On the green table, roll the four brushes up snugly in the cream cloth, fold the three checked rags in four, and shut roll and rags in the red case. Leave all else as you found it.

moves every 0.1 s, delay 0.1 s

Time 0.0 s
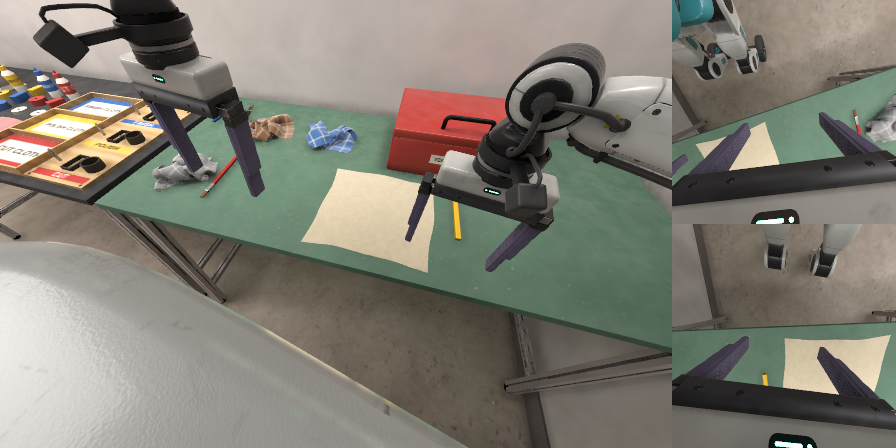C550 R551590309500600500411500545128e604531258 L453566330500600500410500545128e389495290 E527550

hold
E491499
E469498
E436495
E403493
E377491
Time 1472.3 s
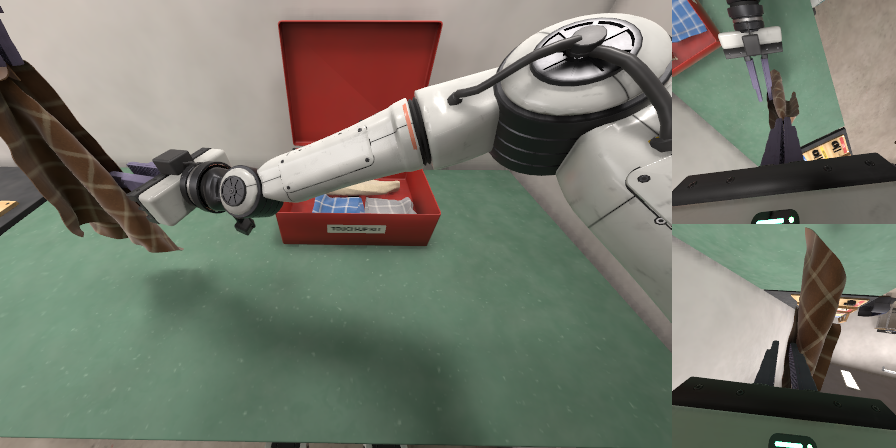C546 R412557334408514536463500407020e542517298 L412515324472596500467490406003e404477260 E500546

R499508500
R499509500
R499509500
R499508500
R499508500
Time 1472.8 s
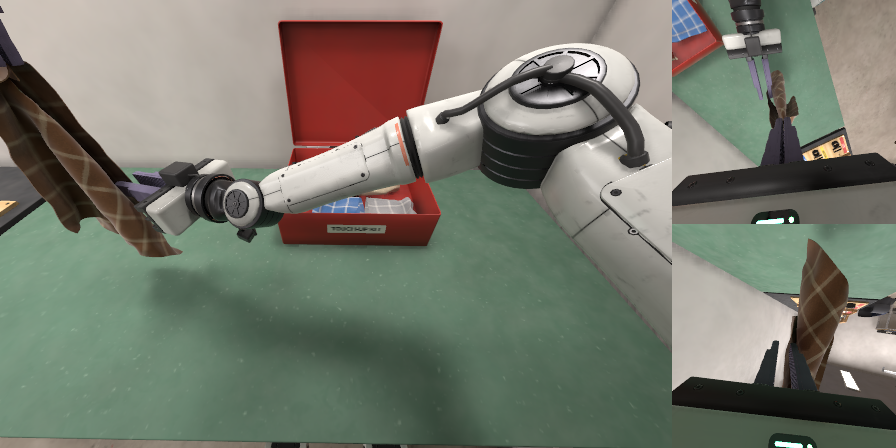C546 R412562334408514536463500407020e541521299 L412515324472596500467490406003e404477259 E500546

R499509500
R499509500
R500509501
R500508501
R500505500
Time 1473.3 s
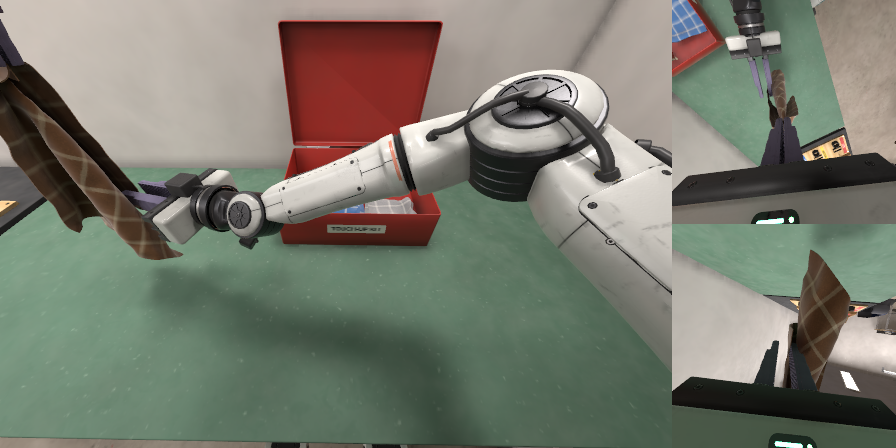C546 R411566334408514536463500407020e541525300 L412515324472596500467490406003e404477260 E500546

hold
R500500500
hold
hold
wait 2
R500503500
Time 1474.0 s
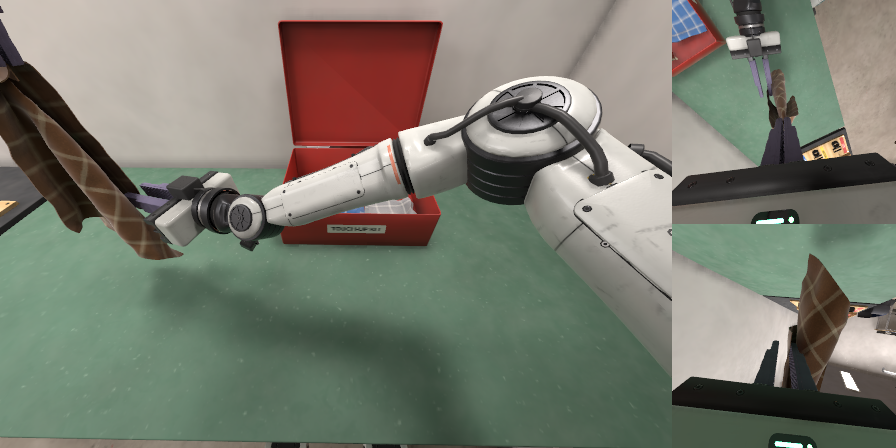C546 R411567334408514536463500407020e540526300 L412515324472596500467490406003e404477260 E500546

R500505499500500500497
R500507499
R500507499500500500496
R500507499
R500506499500500500495
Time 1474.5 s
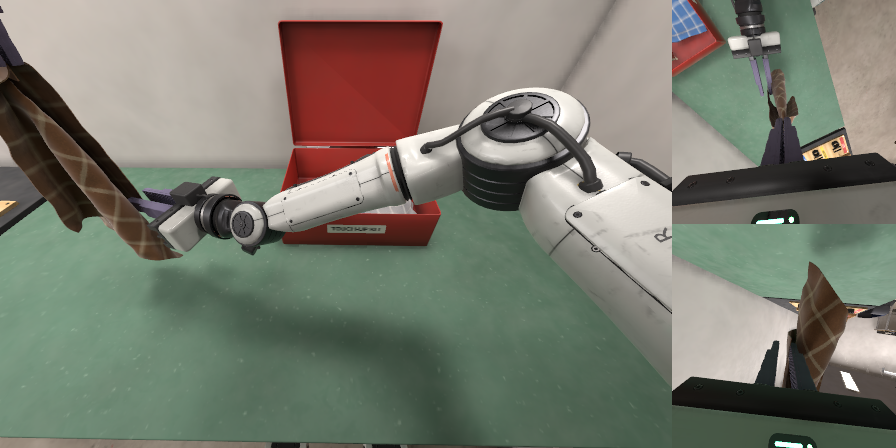C546 R411570334408514536463500407016e540528300 L412515324472596500467490406003e404477260 E500546

R500506499
R501506499
R500504499
hold
hold
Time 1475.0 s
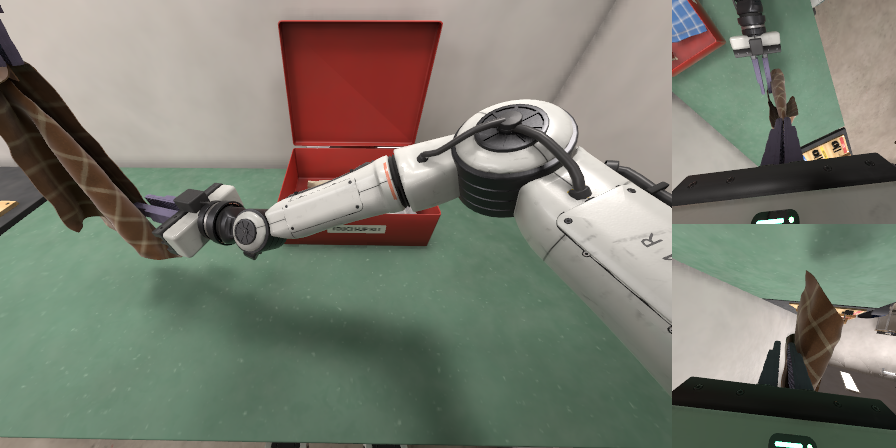C546 R411573333408514536463500407014e540530300 L412515324472596500467490406003e404477260 E500546

R500500500500500500487
hold
hold
hold
hold
hold
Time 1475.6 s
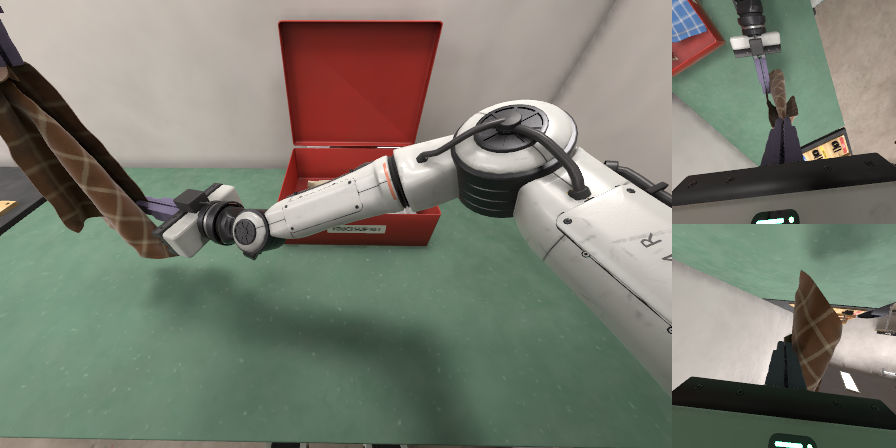C546 R411573333408514536463500407002e540530300 L412515324472596500467490406003e404477260 E500546

hold
hold
hold
hold
hold
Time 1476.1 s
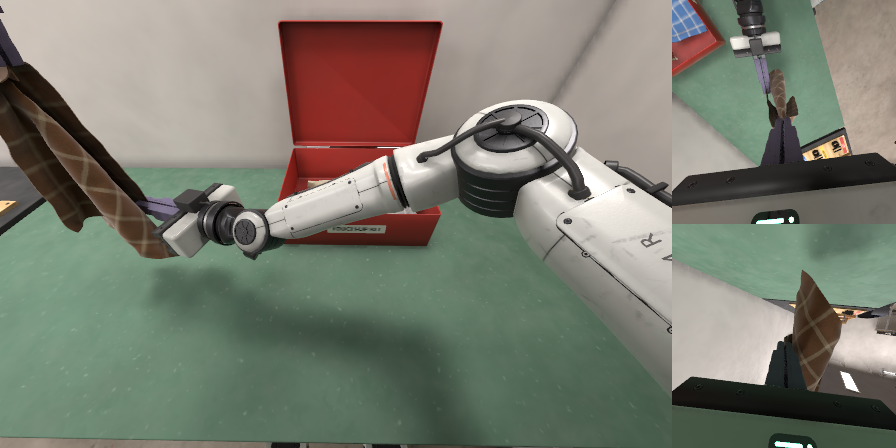C546 R411573333408514536463500407002e540530300 L412515324472596500467490406003e404477260 E500546

hold
hold
R503499500500499500500 L499500500500503500500
R507498500500498499500 L499500499500506500500
R508498500500498499500 L498501499500507500500
R507497500500498499500 L498501499500508500500
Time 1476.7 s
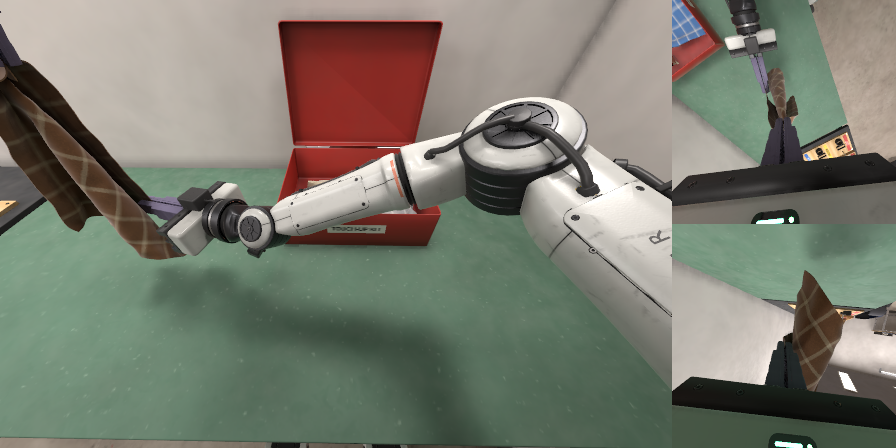C546 R413572333407515535465500406002e542530301 L412515324472596501461490408003e403477259 E500546

R507498500500498499500 L498501499500508500500
R507498500499498499500 L498501499500507500500
R507498500499498499500 L498501499500507500500
R508497500500498499500 L498501499500508500500
R510496498500498498500 L497502499500512500500e492502492
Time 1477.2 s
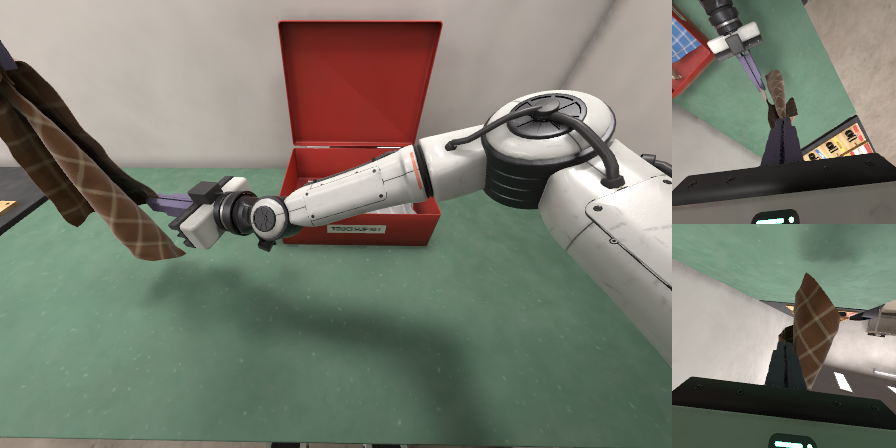C546 R417571333407517531468500405002e547529302 L411516323472596505448490415003e400479257 E500546

R512495498499498497500 L496503498500515500500
R512495498499497496500 L495503498500516500500
R513495498499497496500 L495503498500517500500
R513495497499497496500 L496503498500517500500
R513495498499498496500 L496503498500517500500
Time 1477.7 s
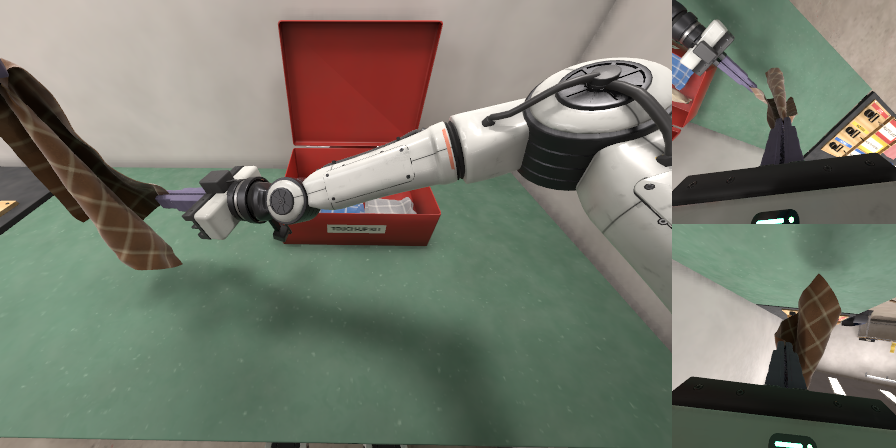C546 R424569332407523527472501404002e554523302 L408517322475596513426490434003e394481253 E500546

R513495498499498496500 L495504498500517500500
R513495498499497497500 L496504498500517500500e484514497
R513495497499497497500 L496503498500517500500
R513495498499498496500 L496504498499517500500
R513494498499498496500 L495503498500517500500
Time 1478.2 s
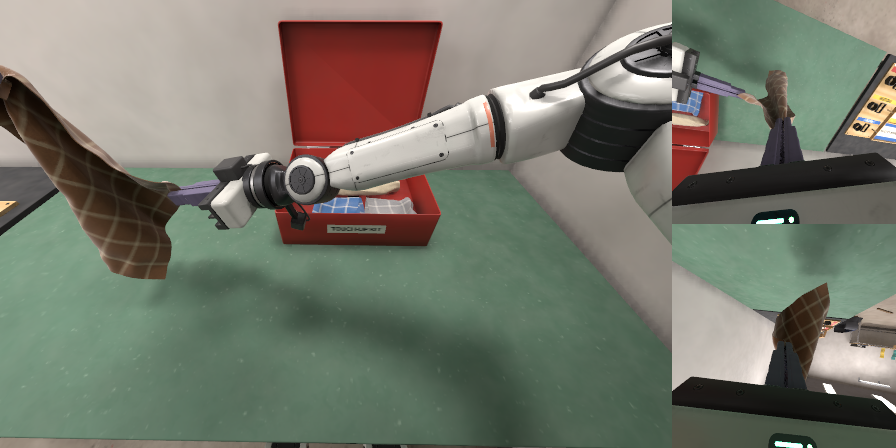C546 R431566331407530523476501403002e561517301 L406519321481596521408490461003e385488250 E500546

R512495497499497496500 L495503497500517500500
R510494496499497495500 L495505497500517500500
R508494494498497494500 L495506497500516500500
R507494493498498493500 L494506497500516500500
R506493493499498493500 L494507497500517500500
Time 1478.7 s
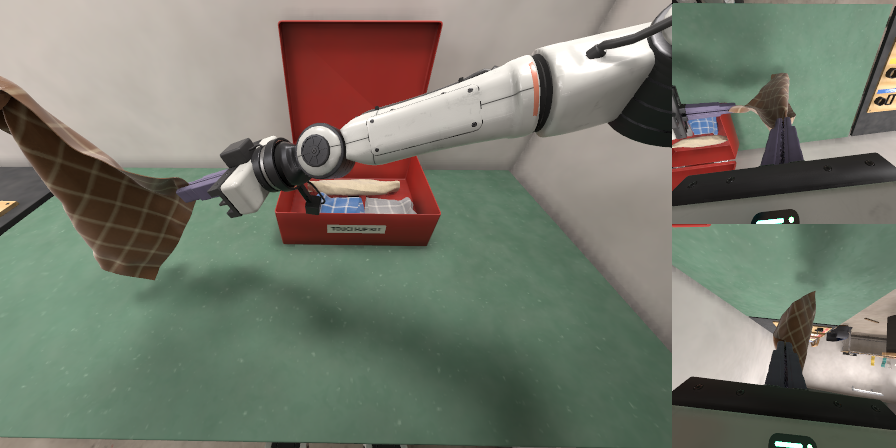C546 R437563329410539518481500402002e565511299 L403522320488596526401490492003e379495247 E500546

R506493493499497493500e502488494 L494507496500517500500e491511492
R507494493499497493500e504493496 L494506496499517500500
R508493494499498493500e504492496 L495506497500517500500
R507493493499498493500e502490495 L494507497500517500500
R507494493499497493500e501490495 L494507496500517500500
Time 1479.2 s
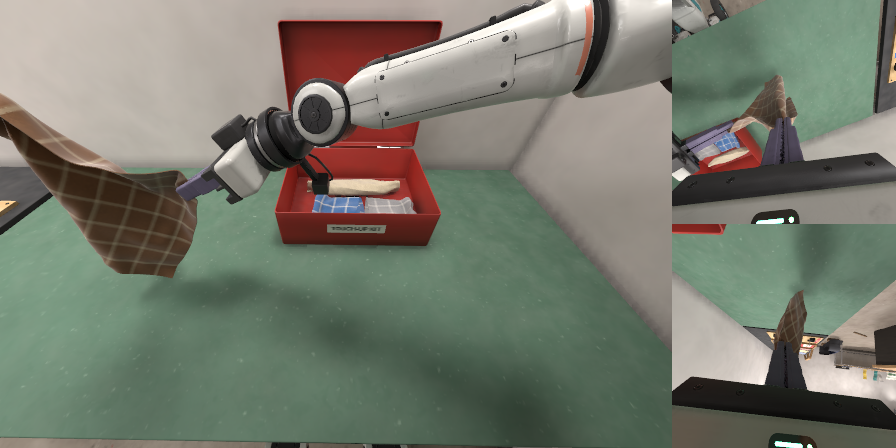C546 R441559325415551513485501401002e566503295 L400525318497596528404490525003e374501243 E500546

R507493493499497494500e501491495 L495506496500517500500
R507493493499498494500e501492495 L495506496500517500500
R507494493499498493500e500492495 L494507496499516500500
R505494492499498493500e498492496 L494508496500516500500
R503494490499498493500e496492496 L494509495500515500500
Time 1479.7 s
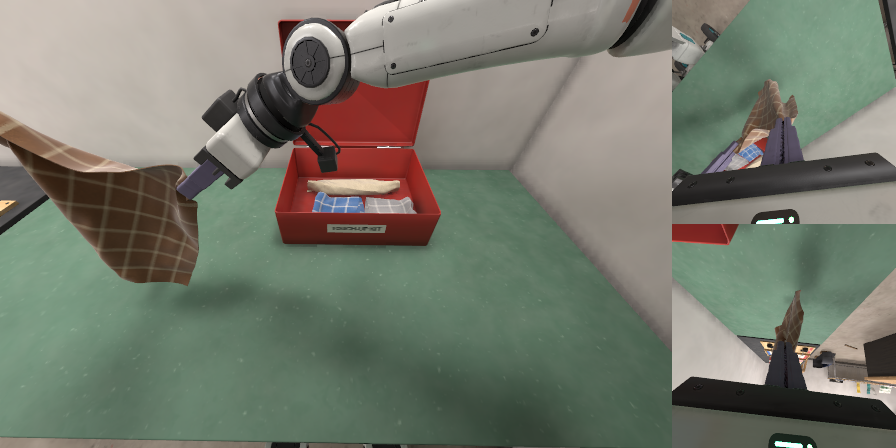C546 R445555321422562509489500401002e567497292 L397529316506596527417490554003e370507241 E500546

R503495490499498492500e494493496 L494509494500515500500
R502495490499498492500e493493496 L494509495500515500500
R502494490499498493500 L494509495500515500500
R503494491500498493500 L494510495500515500500
R503494491500498493500 L494510494500515500500
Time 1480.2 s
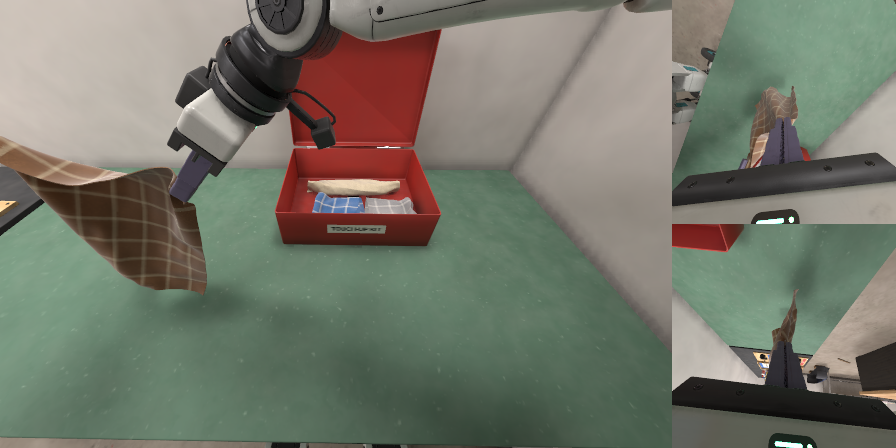C546 R446552316431572505492500400002e564493290 L394534313514596525436490576003e367514238 E500546

R502495490499499493500 L494509494500515500500
R502495490499499493500 L494509495500515500500
R503494490499498493500 L494509495500515500500
R503494491499498493500 L494509494500515500500
R503495491500498493500 L494509494499514500500
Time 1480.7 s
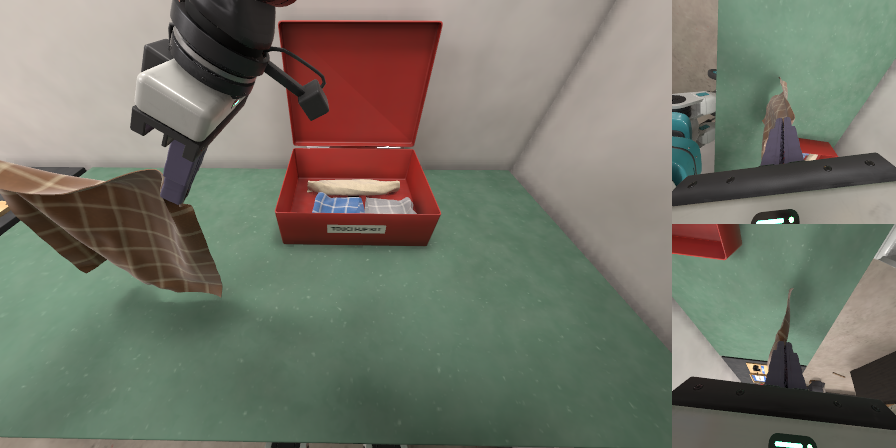C546 R448549311441581503495500400002e559489287 L390539310521596520461490591003e366519237 E500546

R501496491500499493500e490498497 L495509495499511501500
R500496492500500494500e490500499 L496508495498509501500
R500497493499500494500e490498497 L496507495497508501500
R500497493499500494500 L496507495498507501500
R500498493500500494500 L496508495498507501500
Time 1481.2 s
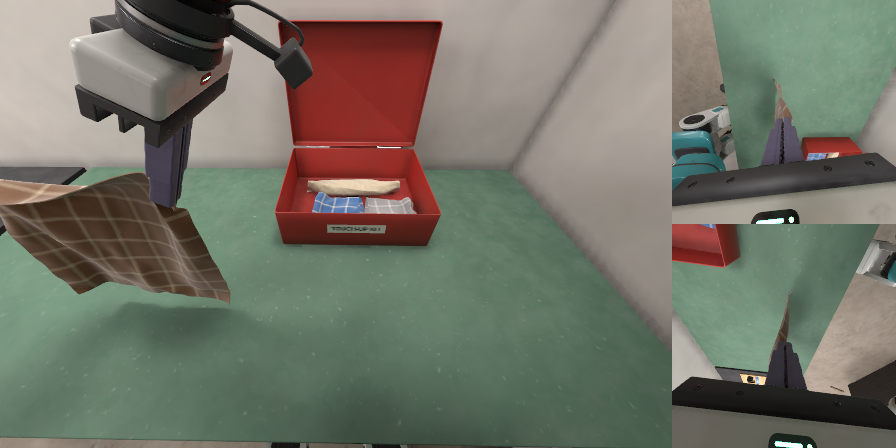C546 R448547306452587502496500400002e554487284 L388544307523597512479493598003e365521237 E500546

R500498493500500495500 L496508495498507501500
R500497494500500495500 L496507495497507501500
R500497493500499494500e488500498 L496508495497507501500
R500498493499499494500e488502499 L496508495498508501500e500497498
R500498493499500494500e488502498 L495508495498508501500e500496497
